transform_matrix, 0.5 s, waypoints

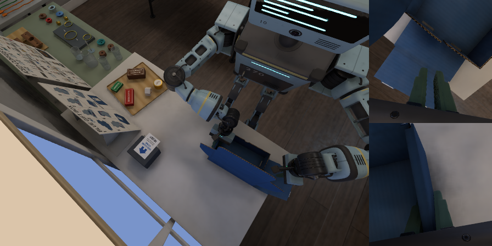R 494 -53 20, 43 -1 -90, -3 -100 0, 13. L 498 241 124, 1 -1 -100, -94 -35 -1, 12. Base. Camera 789 -59 915, -34 -21 -92, -50 87 -1
right matrix: 0.905 -0.028 0.425 0.494 -0.026 -1.000 -0.009 -0.053 0.425 -0.003 -0.905 0.020; gripper: 0.013
left matrix: 0.350 -0.937 0.012 0.498 -0.937 -0.350 -0.014 0.241 0.018 -0.006 -1.000 0.124; gripper: 0.012
base: 0.000 0.000 0.000

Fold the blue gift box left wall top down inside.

right matrix: 0.895 -0.028 0.446 0.495 -0.022 -1.000 -0.018 -0.054 0.446 0.006 -0.895 0.009
left matrix: 0.803 -0.596 0.005 0.503 -0.595 -0.802 -0.052 0.310 0.035 0.039 -0.999 0.122; gripper: 0.000
